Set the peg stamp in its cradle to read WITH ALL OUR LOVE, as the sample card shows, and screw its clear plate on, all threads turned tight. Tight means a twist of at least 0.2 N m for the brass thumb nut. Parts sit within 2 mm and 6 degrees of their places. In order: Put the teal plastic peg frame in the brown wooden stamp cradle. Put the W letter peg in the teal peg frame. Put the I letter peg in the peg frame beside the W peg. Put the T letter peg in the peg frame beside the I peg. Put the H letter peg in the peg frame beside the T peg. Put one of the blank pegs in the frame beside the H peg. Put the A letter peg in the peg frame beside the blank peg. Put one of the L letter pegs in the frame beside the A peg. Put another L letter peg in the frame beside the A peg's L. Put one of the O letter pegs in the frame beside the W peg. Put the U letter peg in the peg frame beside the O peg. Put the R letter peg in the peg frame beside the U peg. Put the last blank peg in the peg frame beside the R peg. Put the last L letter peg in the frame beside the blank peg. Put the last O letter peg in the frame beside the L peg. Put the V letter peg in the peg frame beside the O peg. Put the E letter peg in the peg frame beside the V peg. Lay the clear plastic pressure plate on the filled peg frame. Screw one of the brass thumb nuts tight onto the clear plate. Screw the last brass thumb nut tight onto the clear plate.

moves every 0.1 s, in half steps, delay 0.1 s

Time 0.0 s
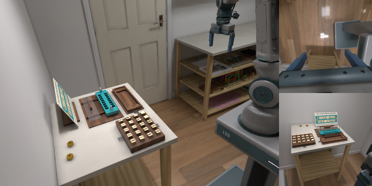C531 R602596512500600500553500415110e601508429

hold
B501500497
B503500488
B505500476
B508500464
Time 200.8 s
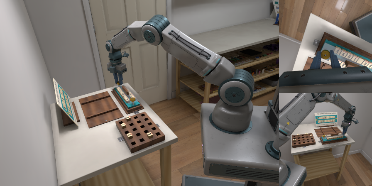C531 R458640517499600500575501434024e513552455

R500502500498606498500
R500502500498606498500
R500502500498604498500
R500502500498604498500
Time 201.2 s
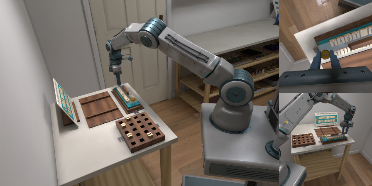C531 R457640517499600500506500400024e509554451

R500502500498606500500e482518482
R500502500498606500500
R500502500498604498500
R500502500498604500500
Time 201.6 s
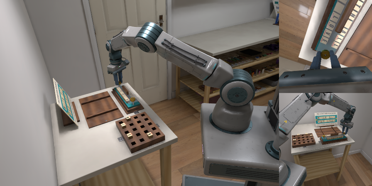C531 R458640517499600500433500426024e506557447

R502502500498604500500
R500502500500604500500
R500502500500606500500e484520484
R500502500498606500500
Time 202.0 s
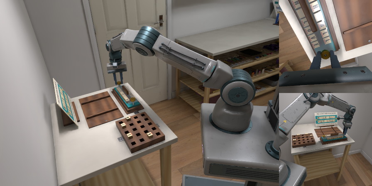C531 R458641517500600500400500494024e503560444

R500502500498604500500
R500502500500604500500
R500502500500606500500e488518484
R500502500500606500500
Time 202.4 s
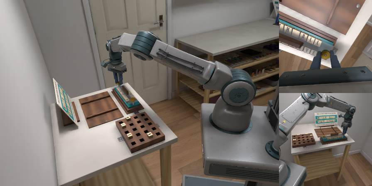C531 R458641517499600500419499559024e501563441

R500502500498604500500
R500502500498604500500e490520490
R500502500498606500500
R500502500498606498500
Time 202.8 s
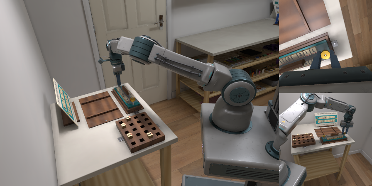C531 R458641517499600500495500600024e498567439

R500502500498604498500
R500502500498604500500e492520494
R500502500498598500500
R500502500498562500500
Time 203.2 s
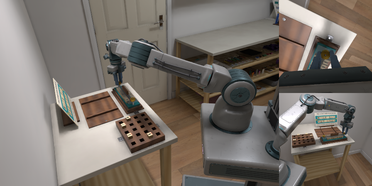C531 R458641516499600501567500574024e496571437

hold
R500502500500504500500
hold
hold
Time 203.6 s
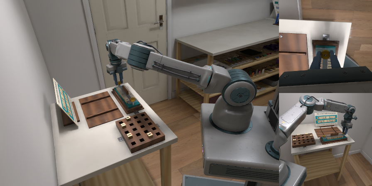C531 R458641516500600501585500553024e496572437

R500502500500500500511
hold
hold
hold
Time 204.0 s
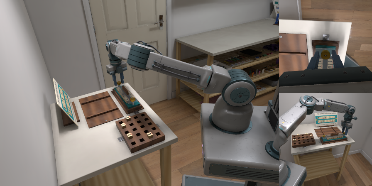C531 R458641516500600501585500552035e496572437

R500498500500492500500
R500498500500456500500
R502498500500418500500e504488506
R502498502500400500500
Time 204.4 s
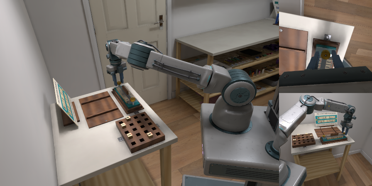C531 R458641516500600500571500570035e496571437

R500500500500396500500
R500500500500394502500e508484506
R500498500500394502500
R500500500502396500500
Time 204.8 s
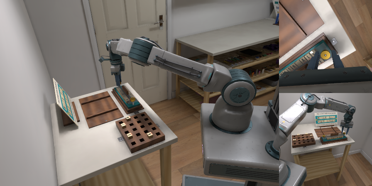C531 R458641516499600500501500600035e498568439

R500500500502404500500
R500500500500440500500
R500500500500478500500
hold
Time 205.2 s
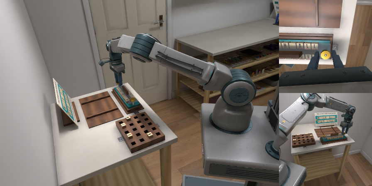C531 R458641517499600500449499586035e500564440

R500498498500500500465
hold
R500500500
hold
R500500500500506500500
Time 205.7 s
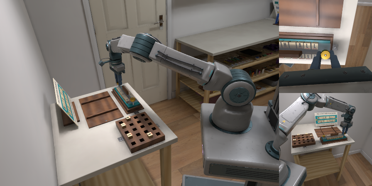C531 R458641516499600500447499585024e500564440

R500500500500538500500e494510494
R500500500498572500500
R500500500498588500500
R500500500500584500500e490518492
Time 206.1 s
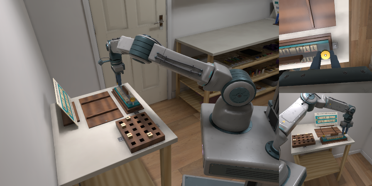C531 R458641516499600500464499593024e499566440

R500500500500552500500
R500500500500520500500
hold
hold
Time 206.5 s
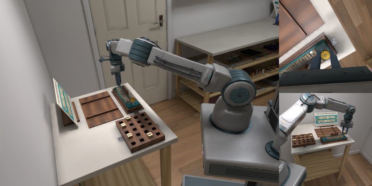C531 R458641516499600500510500599024e498568438

R500500500500504500512
hold
hold
hold
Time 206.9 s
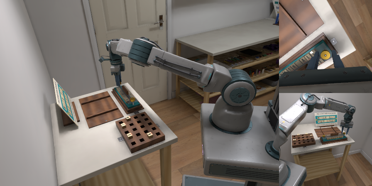C531 R458641517499600500512500599036e498568438

R500498500
R500478500
R502454500
R506434496
R508424492500498500519
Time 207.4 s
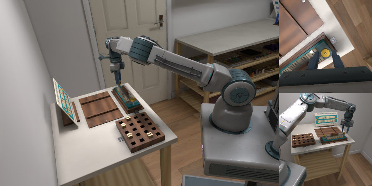C531 R458636517499600500512500599036e498566438

R518416486
R528414481500500500525e517452474
R534416477e517452470
R533424473498500500507
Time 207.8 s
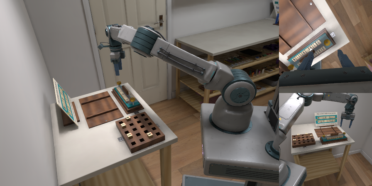C531 R462618514499600501512499599073e502556435

R528442479
R520462488
R510482494500500498500
R502494498
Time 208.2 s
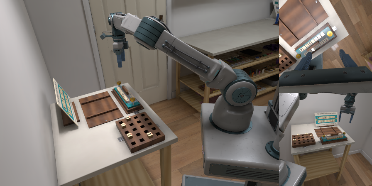C531 R467606509499600500512500599080e506547429

hold
hold
hold
hold
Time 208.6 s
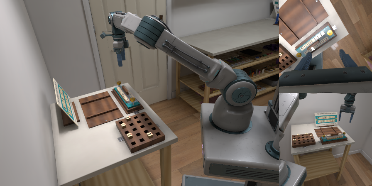C531 R468605509500600500512500599080e506547429

hold
hold
hold
hold
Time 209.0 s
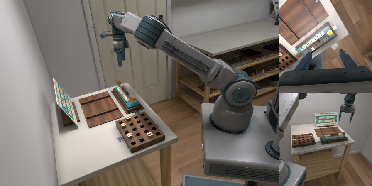C531 R468605509500600500512500599080e506547429

hold
hold
hold
hold
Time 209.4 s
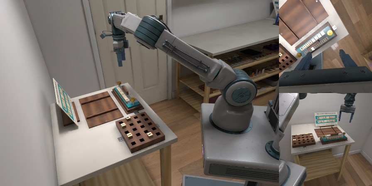C531 R468605509500600500512500599080e506547429

done
